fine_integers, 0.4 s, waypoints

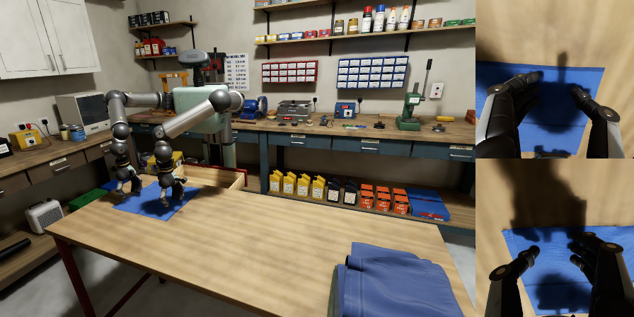R 605 -112 877, 0 0 -100, -100 -1 0, 50, tips 0 -34 145, 23 33 147, 0 33 146, -23 33 146. L 602 147 882, -1 -1 -100, 100 -1 -1, 49, tips 0 34 145, 23 -33 147, 0 -33 147, -23 -33 147. Base. Camera 1350 852 1463, -84 -40 -37, -41 91 -5
60514,-11189,87652,-22272,22151,87,4953,0,-3431,14503,2303,3303,14670,0,3292,14637,-2303,3286,14631,60233,14653,88219,22295,22131,-168,4935,0,3415,14520,2303,-3274,14676,0,-3290,14675,-2303,-3264,14684,0,0,0

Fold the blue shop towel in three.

60425,-11156,87255,-22280,22151,93,4987,0,-3459,14502,2303,3320,14666,0,3309,14633,-2303,3303,14627,60463,14699,87518,22277,22113,-120,4996,0,3449,14523,2303,-3258,14673,0,-3275,14668,-2303,-3247,14681,-14,2,-1
